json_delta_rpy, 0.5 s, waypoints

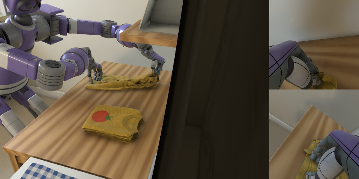R 311 221 15, 0 2 -100, -3 100 2, 28, tips 15 25 124, 21 68 125, 4 69 125, -13 64 122. L 652 316 84, 0 0 -100, -68 -74 0, 0, tips 15 -37 125, 21 -51 126, 3 -47 126, -13 -47 122. Base. Camera 947 -734 592, -32 81 -49, 92 39 3

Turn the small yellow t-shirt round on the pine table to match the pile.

{"right": {"position": {"x": 0.0, "y": -0.5, "z": -1.3}, "rotation": {"roll": -0.1, "pitch": 0.1, "yaw": 0.0}, "grip": 0.30, "thumb": {"thumb_x": 0.1, "thumb_y": -0.5, "thumb_z": 0.1}, "index": {"index_x": 0.0, "index_y": -0.2, "index_z": -0.2}, "middle": {"middle_x": 0.0, "middle_y": 0.2, "middle_z": 0.3}, "ring": {"ring_x": 0.0, "ring_y": -0.1, "ring_z": 0.0}}, "left": {"position": {"x": 14.7, "y": -28.7, "z": -30.4}, "rotation": {"roll": -0.1, "pitch": -0.3, "yaw": 5.7}, "thumb": {"thumb_x": 5.8, "thumb_y": -40.1, "thumb_z": -21.5}, "index": {"index_x": -3.1, "index_y": 24.7, "index_z": -12.0}, "middle": {"middle_x": 2.8, "middle_y": 11.4, "middle_z": -6.9}, "ring": {"ring_x": 0.0, "ring_y": 0.1, "ring_z": 0.0}}, "base": {"forward": 0.0, "left": 0.1, "turn_left": 0.0}}
